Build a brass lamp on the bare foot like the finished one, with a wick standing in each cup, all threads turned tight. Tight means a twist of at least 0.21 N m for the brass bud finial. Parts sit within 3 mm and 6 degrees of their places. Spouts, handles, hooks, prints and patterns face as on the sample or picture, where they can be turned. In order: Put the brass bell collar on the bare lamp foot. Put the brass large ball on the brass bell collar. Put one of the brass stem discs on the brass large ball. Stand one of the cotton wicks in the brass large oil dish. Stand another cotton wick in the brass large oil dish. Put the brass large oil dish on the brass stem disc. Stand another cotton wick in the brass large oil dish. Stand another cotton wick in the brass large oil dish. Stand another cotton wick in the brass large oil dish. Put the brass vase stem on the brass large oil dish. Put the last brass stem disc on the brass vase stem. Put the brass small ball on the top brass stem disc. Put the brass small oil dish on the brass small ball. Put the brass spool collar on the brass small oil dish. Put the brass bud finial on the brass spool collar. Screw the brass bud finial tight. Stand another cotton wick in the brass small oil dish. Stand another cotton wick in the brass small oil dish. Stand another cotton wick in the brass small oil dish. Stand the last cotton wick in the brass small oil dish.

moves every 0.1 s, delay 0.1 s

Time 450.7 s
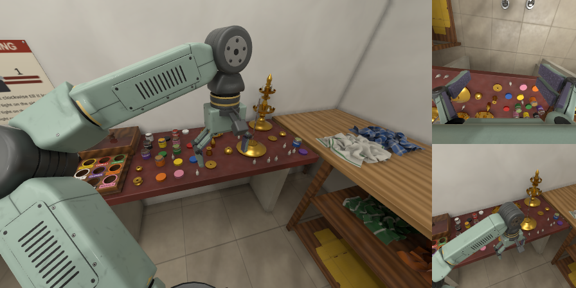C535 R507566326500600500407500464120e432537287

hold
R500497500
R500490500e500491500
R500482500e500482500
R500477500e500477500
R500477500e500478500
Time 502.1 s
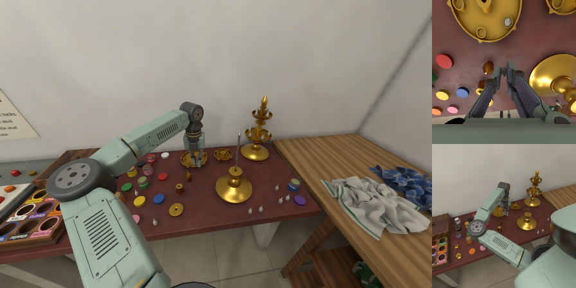C535 R478616378501600499600499499010e429568303

R475516532
R482524524
R492523512
R498517504
R500511500
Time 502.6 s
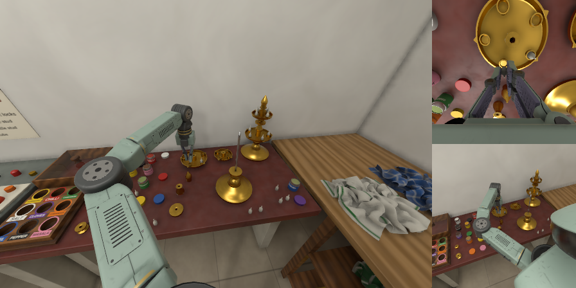C536 R467625393501600499600499499010e434572309

R500505500
R500502501
hold
R500500500
hold
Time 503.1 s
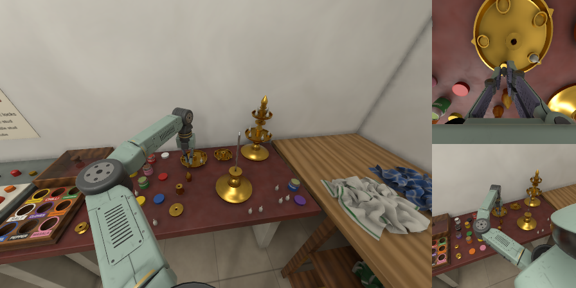C535 R466628393500600500600500499010e434574309

hold
R500503500
R500507500
R499508500
R499507500
R500506500
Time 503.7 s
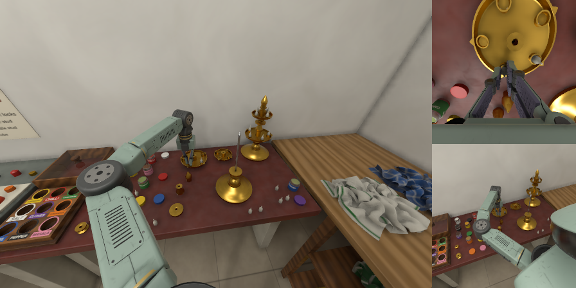C536 R466631393500600500600500499010e434575309

R500506500500500500509
hold
hold
hold
hold
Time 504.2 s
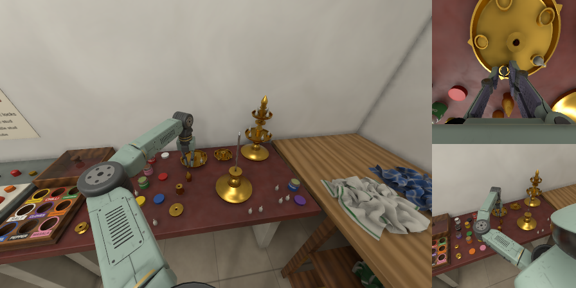C535 R466633393500600500600500499019e434576309

hold
R500488500e501498501
R501476500
R501471501503499500500
R502473504506497500523
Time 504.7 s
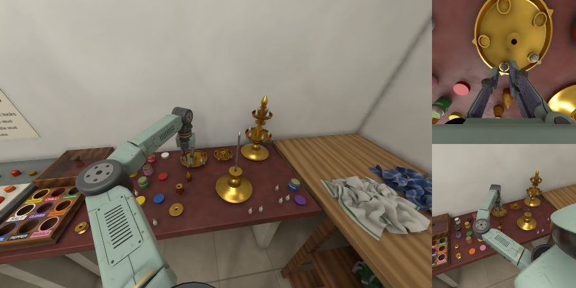C535 R466626393500600501600500499019e434574309

R503480507511495500500
R504488509515494501500
R505490511517493501500
R505490511518493501500
R505490511517494502500
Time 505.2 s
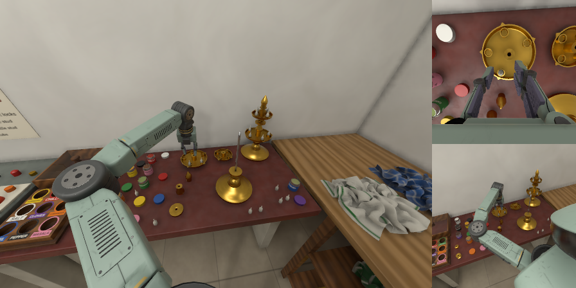C535 R469617398498597526600500510042e429570303

R505490511517494503500
R504491511518493503500
R504495510517493503500
R503508508514494502500
R503522506510496502500
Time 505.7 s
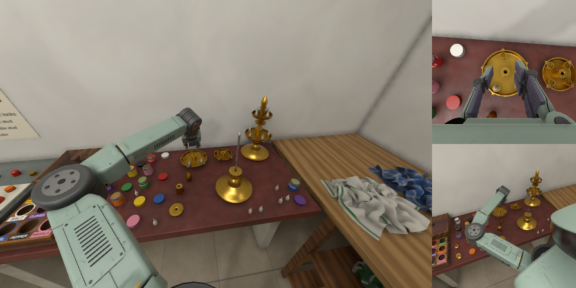C535 R471613404487583554597500522042e425568298

R502525503506498501500
R501519501
R500511500
R500505500
hold
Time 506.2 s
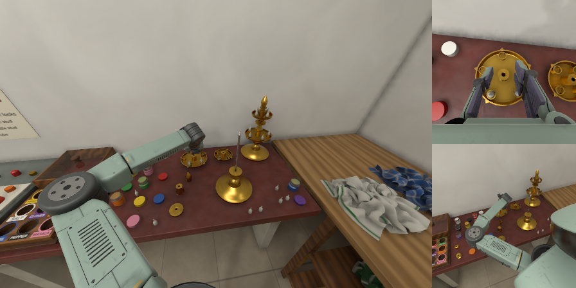C535 R472623405485579560597499525042e424574298

hold
hold
R499508500
R499515500
R499518500
R500516500
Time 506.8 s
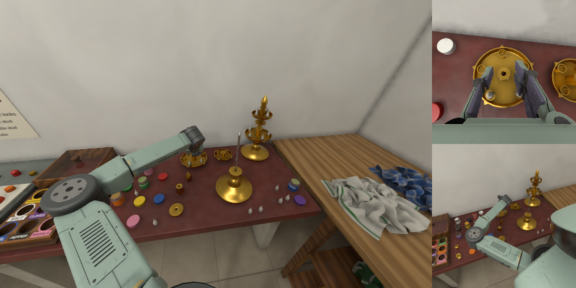C536 R471627405485579560597499525042e424576298

R500511500
R500507500
hold
hold
R500500500
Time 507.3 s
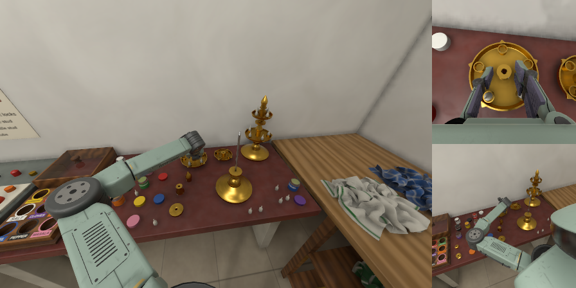C535 R471631405485579560597499525042e424579298

hold
R500500500500500500471
hold
hold
hold
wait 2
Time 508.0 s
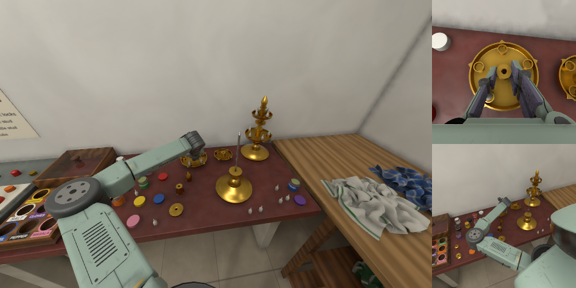C535 R471631405485579560597499525027e424579298

R500498500
R500490500
R501478500500500500500
R500461500
R501447497501501500500
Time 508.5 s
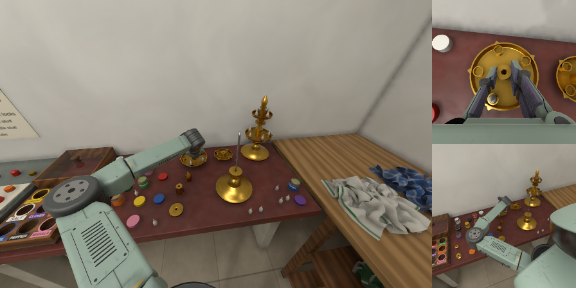C536 R471628405485579559597500525026e424577298

R503446490501504500500
R505450483501508501500
R508455474501512501500
R510462467500515500500
R512466462500517500500
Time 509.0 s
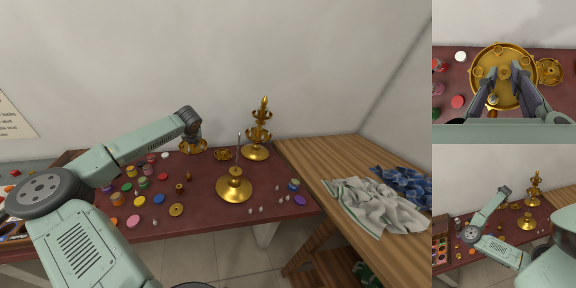C536 R474602398492579561599500514025e421565291

R513467461501517500500
R513468461501517500500
R512467460500518500500
R512467460500518500500
R513468461501518500500
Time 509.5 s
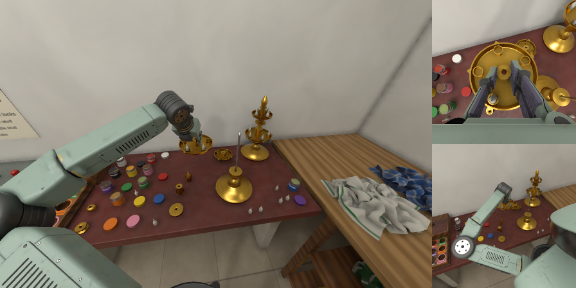C536 R480584376512579560598500481025e414562276

R513468461501518500500
R512468461500518500500e495507490
R512468460500518500500e496507493
R512469461501518499500e497504493
R513468460501518499500
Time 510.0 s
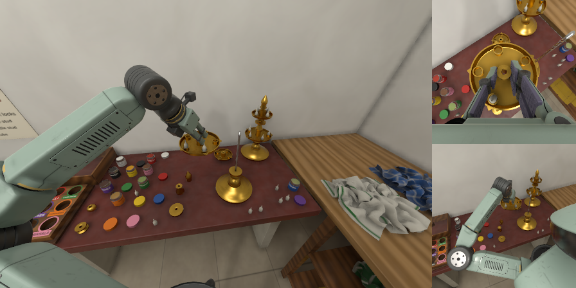C536 R487567354531579552586500449025e411563268

R513468462500517500500
R515472470500515500500
R518478480500513499500
R518487493500508499500
R514495503500503499500
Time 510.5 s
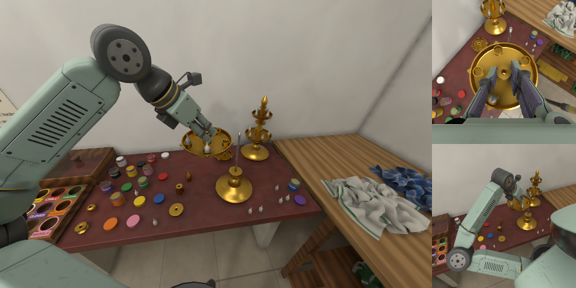C536 R495553337545579541567500425025e412561269

R509498505
R503498503
hold
hold
hold
R507498505501502500500
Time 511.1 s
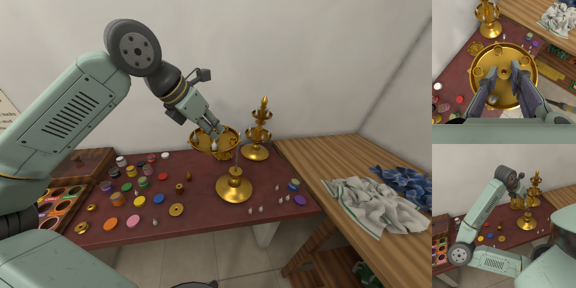C536 R499552338547579539565499424025e413560273

R514498512501504500500
R519498516500505500500
R519498516500504499500
R518497516501504499500
R518498516501505500500
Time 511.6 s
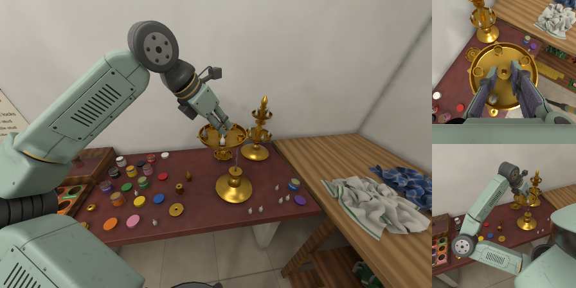C536 R507552345549579536560499420025e417557280

R519498516501505500500
R519498516501504500500
R518498515500504499500
R518498515500504499500
R513499511500503500500
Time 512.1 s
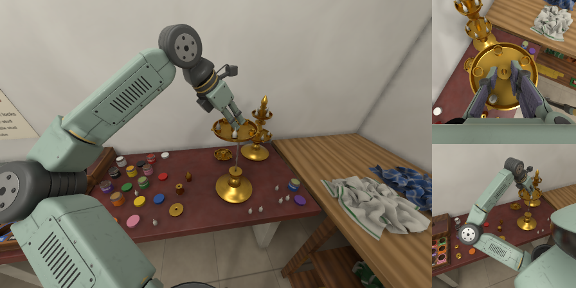C536 R517552354552579532552500415025e424555292

R508499506501502500500
R503501502
R500503500
R499505499
R499506499
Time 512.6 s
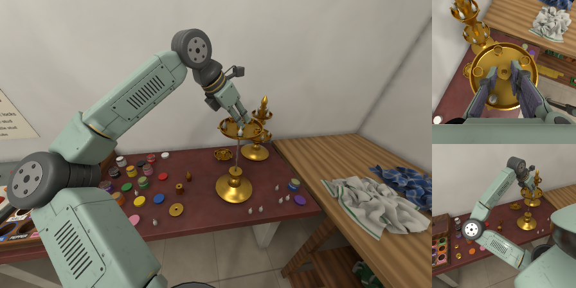C536 R522553357553579530549500413026e427555295

R500504500
hold
hold
R500512499
R499526499
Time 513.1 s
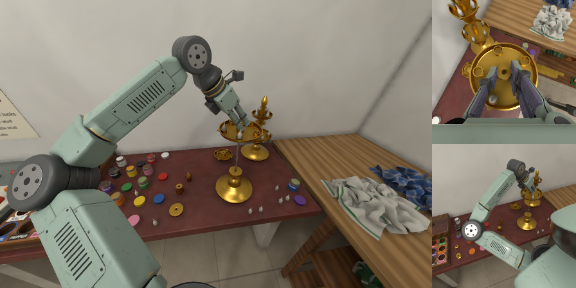C536 R522556357553579530549500413025e427556295

R499537500
R499540500
R499542500e492528498
R499542500
R499543500
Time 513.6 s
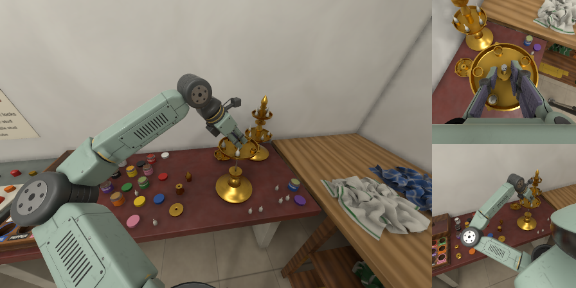C536 R522576358554579531549500413026e422569294

R499541499
R499537500
R499530500
R499519499
R500512500500500500511
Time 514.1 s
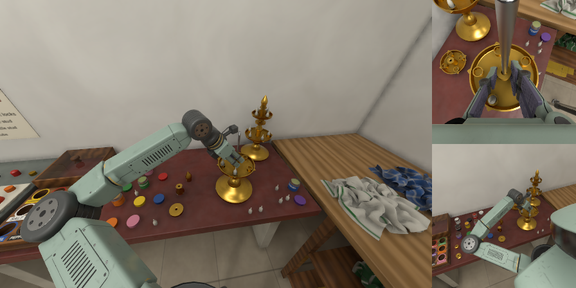C536 R522598358554579530549500413026e419581291

R500504500500500500500
hold
hold
hold
hold
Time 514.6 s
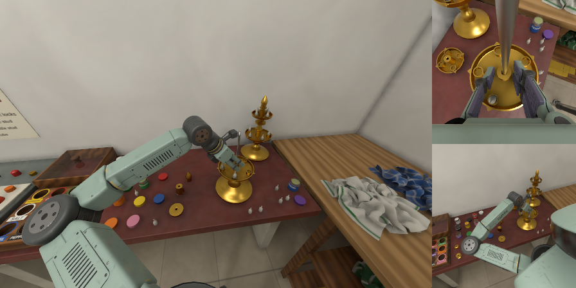C536 R522601358554579530549500413037e418583290

R500488500
R499475500
R493470496
R484473490
R474476484
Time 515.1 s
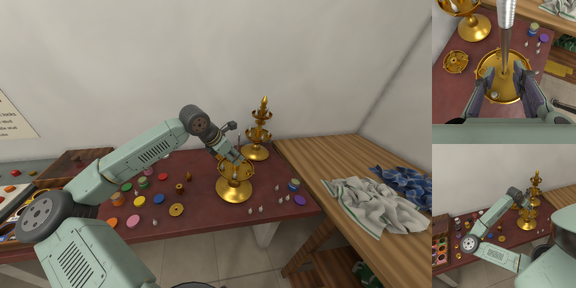C535 R519591356554579530549500413037e418578290

R473480480499501502492
R492486481497503505500
R516492484495505509500
R536498488493507512500
R546504492493508513500
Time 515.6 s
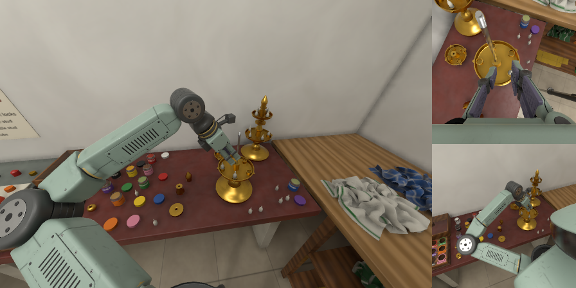C535 R517583347547585524544500410029e417571286

R548511494494508513500
R549515494495507513500
R547519494496507512500
R545522494496507512500
R543526494497506512500
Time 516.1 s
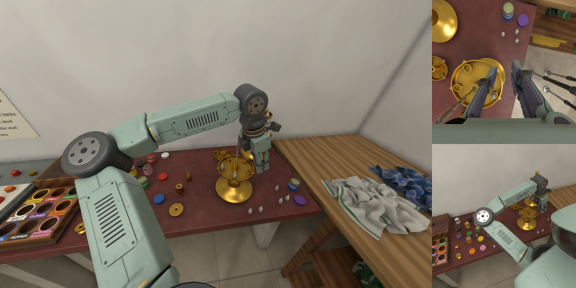C535 R543591343527596508531500405029e440553308

R542528495497506511500e552505533
R541530495497506510500e553517533
R538533495498506510500e551515526
R532535496499505509500
R526538496499504507500
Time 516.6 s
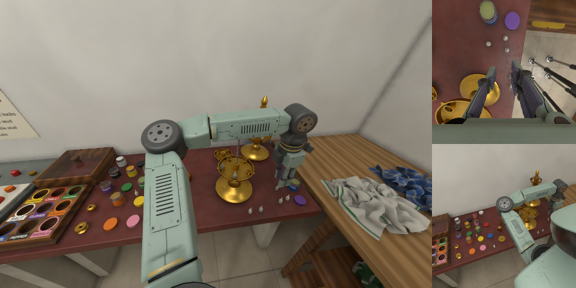C536 R565608340506600501520500402029e470555325

R517539498499503504500
R509538499
R503528500501500500500
R501519500
R500510500
